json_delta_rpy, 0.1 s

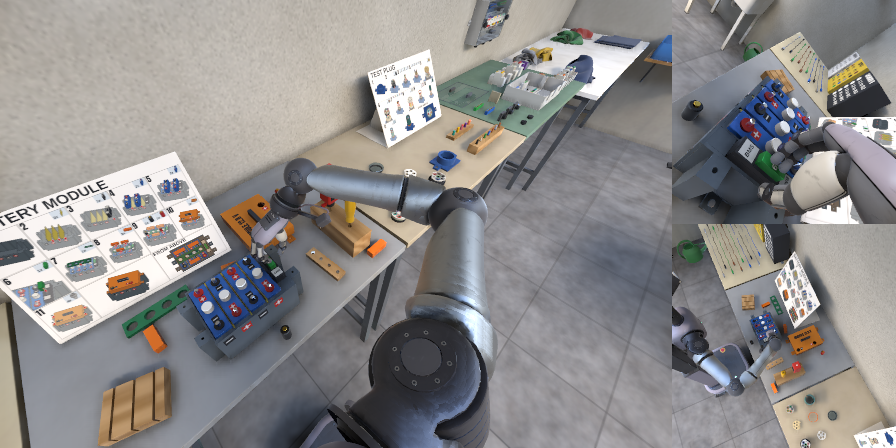R 440 -225 140, 1 2 -100, 23 97 2, 20, tips 12 22 105, 20 54 104, 5 55 104, -8 34 55. Base. Head -48 49. Camera 98 -59 643, 44 -50 -75, -75 -66 0

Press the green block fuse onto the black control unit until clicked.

{"arm": {"position": {"x": -0.3, "y": 0.7, "z": -1.0}, "grip": 0.30, "index": {"index_x": -0.5, "index_y": 0.8, "index_z": 1.6}}}
